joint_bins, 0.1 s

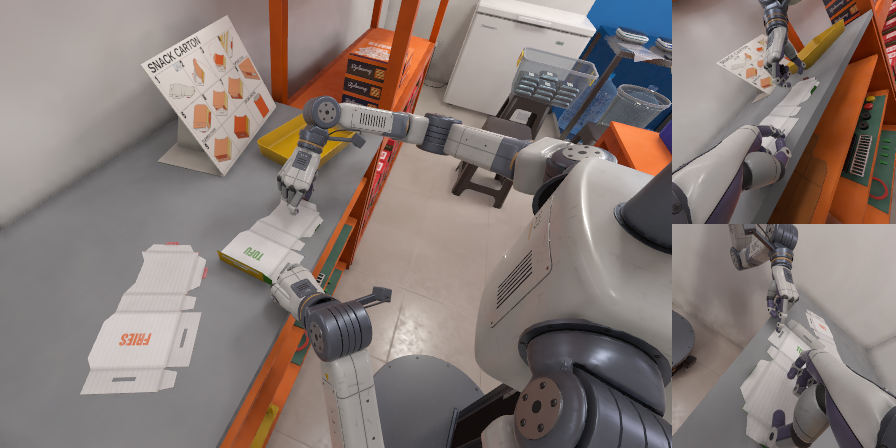R joints 68 35 -62 85 101 -77 -53, 558 -97 32, 1 4 -100, -9 99 4, 30, tips 16 16 107, 16 78 108, 6 44 75, -10 40 66, -21 39 60. L joints 9 26 -22 137 26 -78 11, 446 101 -9, 22 -14 -97, -82 50 -26, 0, tips 33 -78 95, 28 -109 121, 6 -41 64, -10 -37 59, -22 -37 54. Torso joints 563. Base. Camera 282 397 579, 24 -65 -72, -88 -45 11

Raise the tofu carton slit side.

125 131 129 128 128 129 125 80 128 128 128 128 128 128 128 128 128 128 128 128 128 128 128 128 128 128 128 128 128 128 0 128 128 128 128 128 128 128 128 128 128 128 128 128 128 128 128 128 128 128
